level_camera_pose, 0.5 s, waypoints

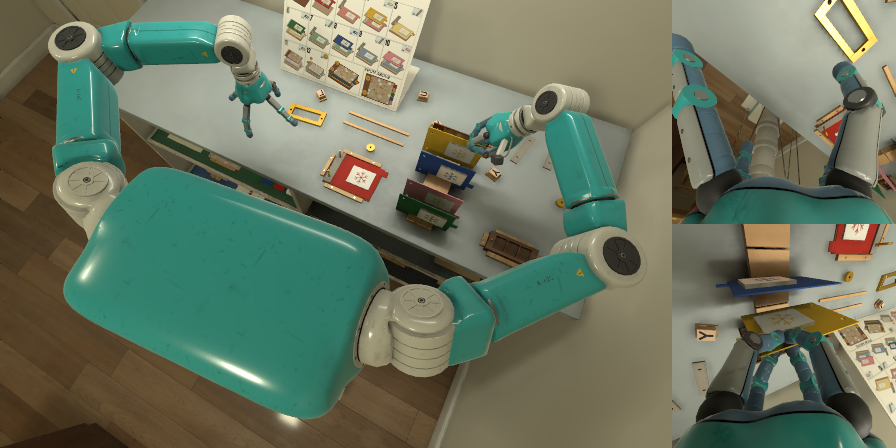R 294 705 456, -40 89 21, -23 -32 92, 1, tips 0 -7 123, 7 0 123, 0 8 123, -8 0 123. L -230 682 559, 1 100 0, 46 0 89, 124, tips 0 69 123, 96 0 109, 0 -69 123, -95 0 110. Base. Camera 845, -6 94 34, 100 6 0
R573676364460589521477468592001t500500500i500500500m500500500r500500500 L442671390501600500546500589124t500500500i500500500m500500500r500500500 B500500500

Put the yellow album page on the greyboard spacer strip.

R550659370452587507479481596000t500510494i486500491m500485491r515500491 L462664377514596525544471585124r498500499
